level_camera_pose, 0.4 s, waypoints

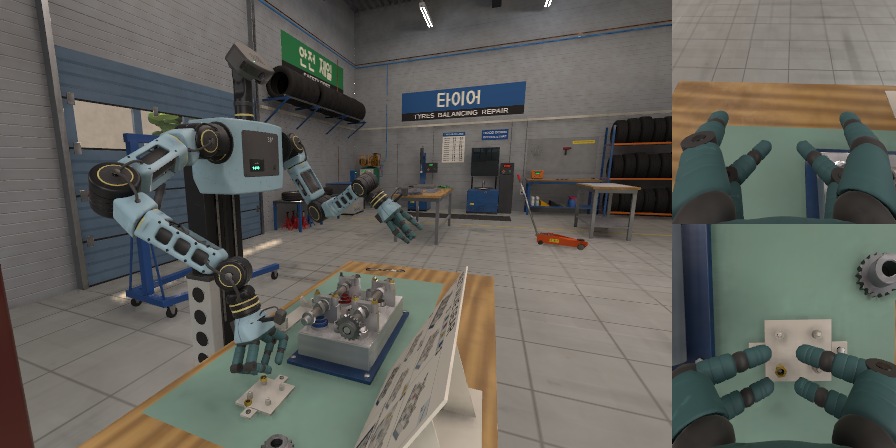R -145 424 643, 31 94 -14, -42 0 -91, 20, tips 19 -18 109, 19 18 109, -19 18 109, -19 -18 109. L 238 218 1057, 66 71 -26, -38 2 -92, 112, tips 19 66 131, 19 -66 131, -19 -22 132, -19 23 131. Base. Camera 463, 0 17 99, 100 1 0
R464606411531594486458500409020t500500500i500500500m500500500r500500500 L559555514566571474462502408112t500500500i500500500m500500500r500500500 B500500500

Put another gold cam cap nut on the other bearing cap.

R464609409524594476429501430020 Lt500500499
